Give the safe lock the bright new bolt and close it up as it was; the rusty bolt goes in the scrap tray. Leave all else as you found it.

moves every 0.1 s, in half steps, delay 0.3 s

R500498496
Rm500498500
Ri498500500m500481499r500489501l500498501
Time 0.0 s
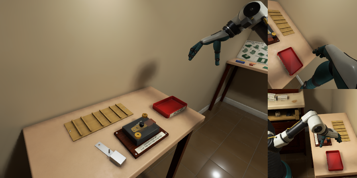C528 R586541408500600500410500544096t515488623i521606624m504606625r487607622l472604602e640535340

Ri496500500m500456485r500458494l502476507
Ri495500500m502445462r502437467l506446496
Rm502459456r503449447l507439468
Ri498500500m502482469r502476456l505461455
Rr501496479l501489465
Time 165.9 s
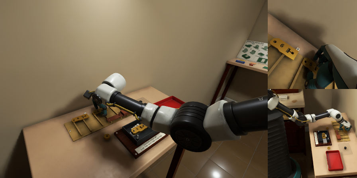C528 R468611387500600499436501577023t516520606i517574607m507544574r490540566l479539559e544560315

Rt500505499i500496499m500500499r500501499l500500499
Rt500507500i500495500m500500501r500501500l500500501
Ri500495500l500500501
Rt500500501i500496501r500500501
Rt500497499i500498499l500500499
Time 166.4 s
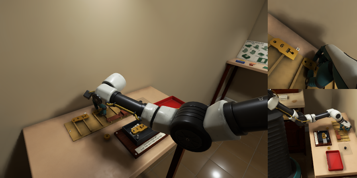C528 R468611387500600499436501577014t517527606i517569607m507544573r490540565l479539559e544560315

Rt500502497i501494497m500500497r500500498l501500498
Rt500502498i500497498r500500497l501500497
Rt501503499i501496499m500500497
Rt501503499i501495499m500500497r500500497l500500498
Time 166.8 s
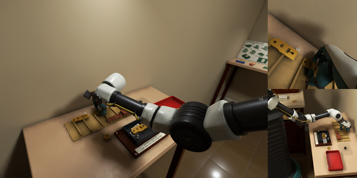C528 R468611387500600499436501577013t517526606i518565607m507544574r490541566l479539559e544560315

Rt500504499i501494499m500500497l500501498
Rt500505498i501493498m500500497r500500497
Rt500507497i501492497m500500497r500501498l500501498
R501496498
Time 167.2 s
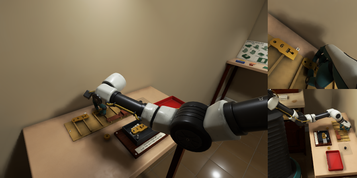C528 R468611387500600499436501577012t518527606i518566608m507544570r490540562l479539556e544560315

R502488497t500508497i501491497m500501498r500501498l500501498
R505476496
R513460490t500509496i502490495m500501498r499501498l500501498
R528452482
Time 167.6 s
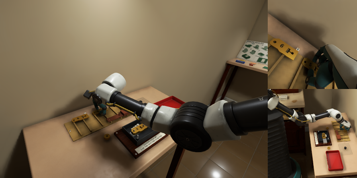C528 R468611387500600499436501577012t518527607i517565608m507544567r490541560l479540554e544560315

R553456464t500512495i502488494m500500498r500501498
R574466452
R589478442497500501500
R593486440
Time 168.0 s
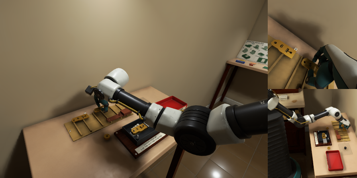C528 R473604384500600500437500577013t518527607i517565608m507545565r490542558l478541552e550565314

R597492438497500501500
R597496438m500500499r499501499l500500499
R597496438497500501500
R593498440
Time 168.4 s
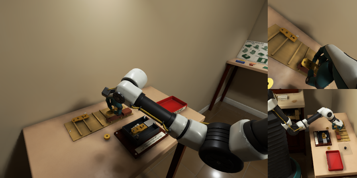C528 R491601373499600499437501577013t517527607i517565608m507545564r490543557l478541552e570574310

R582502447497500501500
R567508457
R544512471
R526514481
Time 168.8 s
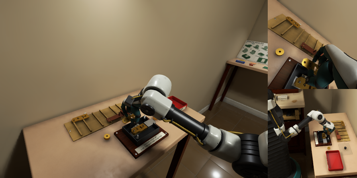C528 R509601362499600498437501577013t517527607i517565608m507545563r489543556l478541551e592577307

R510508492
hold
R498498499
hold
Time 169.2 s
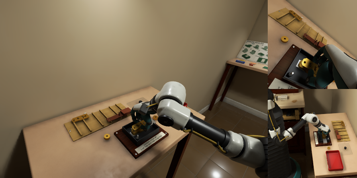C528 R516604358499600497437501577013t517527607i517565608m507545563r489543556l478541551e601576306

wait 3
R497498498
hold
R497498498
hold
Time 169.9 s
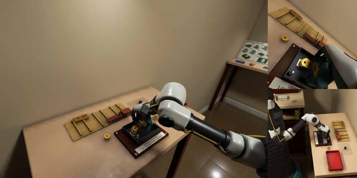C528 R516604358499600497437501577013t517527607i517565608m507545563r489543556l478541551e601576306

R498498499
hold
R498498499499500502500
R497500501498500503500
hold
R500502500
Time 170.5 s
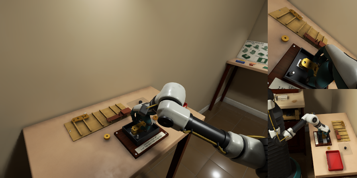C528 R515604358499600497437501577013t517527607i517565608m507545563r489543556l478541551e601577306

R499504497
R499506497
R498504496
R498500499
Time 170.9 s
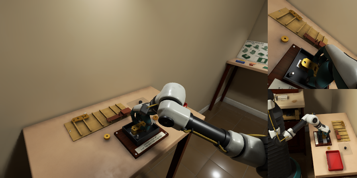C528 R515605359497600496437501577013t517527607i517565608m507545563r489543556l478541551e602576306

hold
hold
hold
Rt500506497i501494497
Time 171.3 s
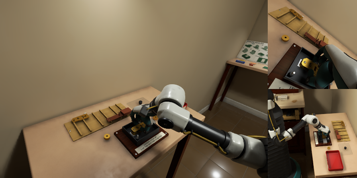C528 R515606359497600496437501577013t517527607i517565608m507545563r489543556l478541551e602576306

Rt500500499i500499500
Rt500498500i500502500
R499496497t499495501i499504500
R498484499t499492500i499509500m500499503r500499502l500500501
R494470499t499495500m500500506r500498506l501499504
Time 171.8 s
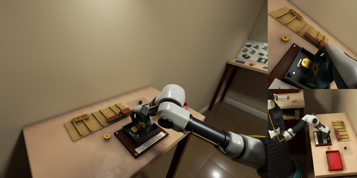C528 R515606359497600496437501577013t517527607i517565608m507545563r489543556l478541551e602576306

R472460504t500498499i500504499m500500506r500499504l500499503
R447460510m500500506r501497504l501498505
R418470515m500499505r501498504l500500503
R399480520501500498500m500499504r500499505
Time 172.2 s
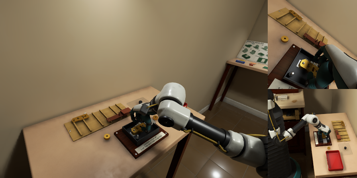C528 R515602359497600496437501577024t516520607i516573608m507544567r490542560l478541554e600576307

R387490520502500497500l500500502
R384494520
R387496520504500498500m500500501
R390498522l501500501
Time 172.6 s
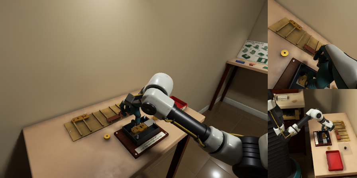C528 R499598362498600496437501577023t517520607i517573607m507543573r490540565l478540557e575577305

R389500521
R390506522503502499500
R394516519504502498500l500499501
R400524518
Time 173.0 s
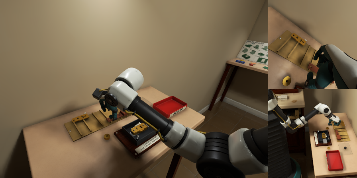C528 R476598366500600497437502577023t517520607i517573607m507543574r490540566l478540559e552570304

R419536513
R442542511
R470542507
R486532503
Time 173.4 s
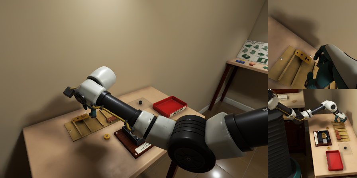C528 R456601370502600498437502578023t517520607i517573607m507543574r490540566l478539560e534558305

R498518499
hold
hold
R502498497
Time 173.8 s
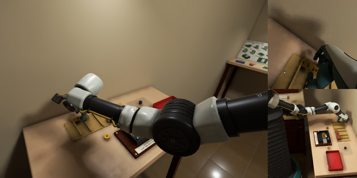C528 R449609372501600499437502578023t517520607i517573607m507543574r490540566l478539560e530553307

hold
hold
R504496498
hold
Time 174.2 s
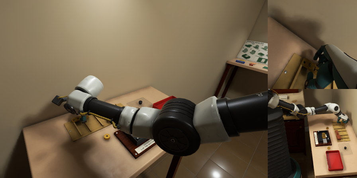C528 R450610372501600499437501578023t517520607i517573607m507543574r490540566l478539560e530553307

hold
hold
R498504499500498500500
R498510499
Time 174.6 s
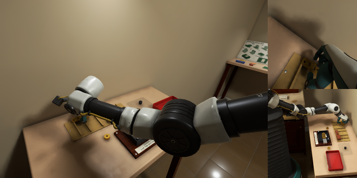C528 R450610372501600499437501578023t517520607i517573607m507543574r490540566l478539560e530553307

hold
R501500498
hold
hold
hold
